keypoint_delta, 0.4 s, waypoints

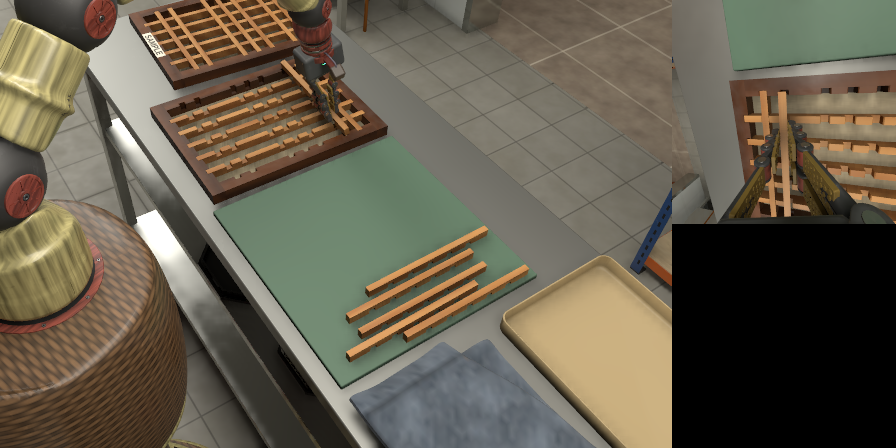R 16 1001 1250, 16 98 13, -83 21 -52, 11. Base. Camera 1056, 2 74 67, 100 -3 0

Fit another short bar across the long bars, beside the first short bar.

R498502498493503490512498502 B500500500
